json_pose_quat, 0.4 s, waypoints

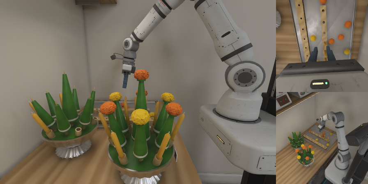R 546 -237 982, 17 0 -99, 5 -100 1, 30. Base. Camera 441 547 1156, 3 -96 -26, -100 -4 0
{"arm": {"position": [0.546, -0.237, 0.982], "rotation": [0.001, 0.996, 0.025, 0.085], "gripper": 0.030}, "base": [0.000, 0.000, 0.000]}

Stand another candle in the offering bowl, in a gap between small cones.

{"arm": {"position": [0.543, -0.255, 0.940], "rotation": [-0.002, 0.996, 0.018, 0.088]}}
